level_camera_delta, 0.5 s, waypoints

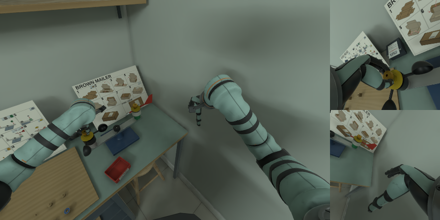R 124 383 384, 0 100 -1, -18 1 98, 81, tips 13 -10 103, 18 89 104, 3 90 105. L -364 494 377, 0 100 0, 93 0 -37, 19, tips 13 -23 104, 21 -55 105, 5 -55 105. Base. Camera 684, 1 68 73, 100 -1 0

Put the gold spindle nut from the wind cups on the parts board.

R500500500t500500500 L500485497500497501485t501490497i499506498m500505497 B500500500
